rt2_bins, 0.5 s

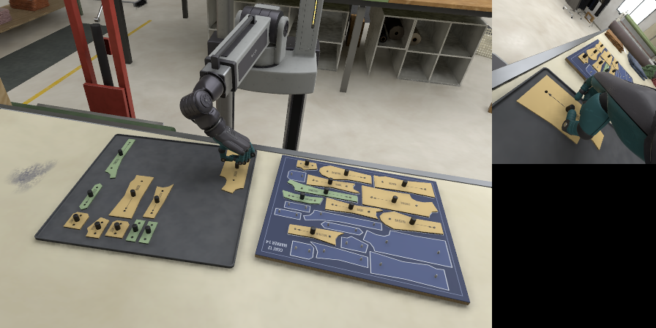R 518 -11 26, 0 0 -100, -7 100 0, 8, tips 18 29 104, 18 67 106, 6 36 87, -9 31 78, -18 32 70. Base. Camera 1341 106 685, -78 -8 -62, -14 99 4

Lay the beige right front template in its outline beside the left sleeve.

0 131 128 115 128 128 130 254 128 132 128 129 120 126 128 128 128 128 128 128 128 128 128 128 128 128
